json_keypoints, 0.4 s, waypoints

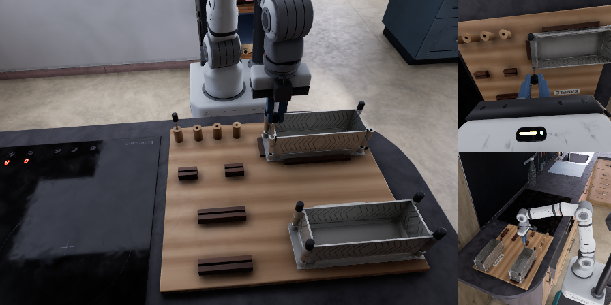R 500 92 169, -1 1 -100, 1 100 1, 13. Base. Camera 990 -39 626, -65 3 -76, 8 100 -2
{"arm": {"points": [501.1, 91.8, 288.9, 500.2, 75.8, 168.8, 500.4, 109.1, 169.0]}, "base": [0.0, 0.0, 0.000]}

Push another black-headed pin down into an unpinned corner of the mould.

{"arm": {"points": [500.6, 92.9, 257.1, 499.9, 83.4, 137.0, 500.0, 103.7, 137.1]}, "base": [0.2, 0.0, 0.000]}
